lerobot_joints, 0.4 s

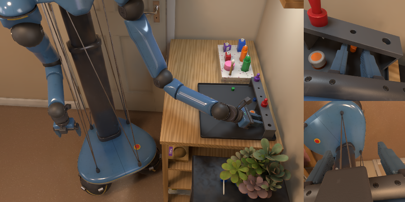R joints 8 -42 128 0 -94 12, 148 -225 727, -14 2 -99, -35 -94 3, 94. L joints 27 22 71 -54 -50 -117, 586 623 862, 31 85 -42, 94 -35 0, 29. Torso joints 637. Base. Camera 1098 -107 1821, -65 25 -72, 40 91 -5
{"right_j1.pos": 8.0, "right_j2.pos": -42.0, "right_j3.pos": 128.0, "right_j4.pos": 0.1, "right_j5.pos": -94.0, "right_j6.pos": 12.4, "right_grip.pos": 100, "left_j1.pos": 26.6, "left_j2.pos": 21.7, "left_j3.pos": 71.1, "left_j4.pos": -53.9, "left_j5.pos": -50.1, "left_j6.pos": -117.3, "left_grip.pos": 31, "t1.pos": 637.3, "forward.pos": 0.0, "left.pos": 0.0, "turn_left.pos": 0.0}

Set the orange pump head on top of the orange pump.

{"right_j1.pos": 8.0, "right_j2.pos": -42.0, "right_j3.pos": 128.0, "right_j4.pos": 0.1, "right_j5.pos": -94.0, "right_j6.pos": 12.4, "right_grip.pos": 100, "left_j1.pos": 28.8, "left_j2.pos": 26.0, "left_j3.pos": 61.7, "left_j4.pos": -56.5, "left_j5.pos": -45.5, "left_j6.pos": -113.5, "left_grip.pos": 31, "t1.pos": 637.3, "forward.pos": 0.0, "left.pos": 0.0, "turn_left.pos": 0.0}
